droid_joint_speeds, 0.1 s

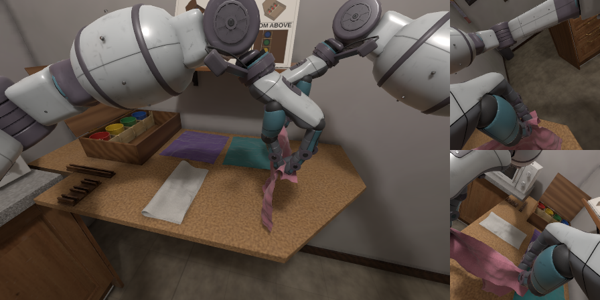R joints 123 38 -67 91 111 -82 -31, 741 -65 1133, 0 0 -100, 6 100 0, 0, tips 22 52 151, 30 69 154, 6 66 153. L joints 128 37 -72 116 111 -71 -13, 554 -51 1120, 1 0 -100, 7 100 1, 0, tips 21 -50 152, 30 -68 155, 6 -66 154. Torso joints 356. Base. Head 10 32. Camera 248 15 1328, 84 14 -52, 17 -99 0

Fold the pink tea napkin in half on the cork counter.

[-0.01, -0.01, 0.00, 0.01, -0.01, 0.02, 0.01, 1.00, 0.000, 0.000, 0.000, 0.000, 0.000, 0.000, 0.000, 0.000, 0.000, -0.04, 0.01, -0.02, 0.02, -0.04, 0.02, -0.01, 1.00, 0.000, 0.000, 0.000, 0.000, 0.000, 0.000, 0.000, 0.000, 0.000, 0.000, 0.000, 0.000, 0.00, 0.00, 0.00]
